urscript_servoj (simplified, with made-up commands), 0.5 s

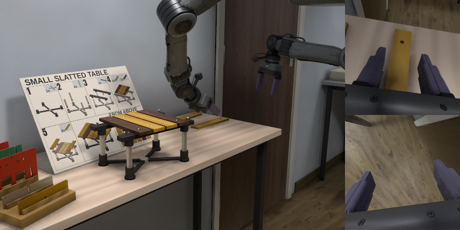R joints -11 -4 -2 112 15 -93 90, 395 -223 111, 14 8 -99, 96 -25 11, 94. L joints 47 42 -97 78 -17 24 -146, 430 96 57, 6 -82 -57, -100 -8 0, 53. Torso joints 574. Base. Camera -634 1214 415, 74 -63 -24, -65 -76 0
right: servoj([-0.1856, -0.0621, -0.0295, 1.9515, 0.2576, -1.6314, 1.5716])
right: rq_move(0)
left: servoj([0.8252, 0.7331, -1.6941, 1.3680, -0.2894, 0.4239, -2.5429])
left: rq_move(111)
set_torso([0.574])
set_base([0.000, 0.000, 0.0000])

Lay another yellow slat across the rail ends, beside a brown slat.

left: servoj([0.8059, 0.7005, -1.7001, 1.3068, -0.2746, 0.4467, -2.5565])
left: rq_move(110)
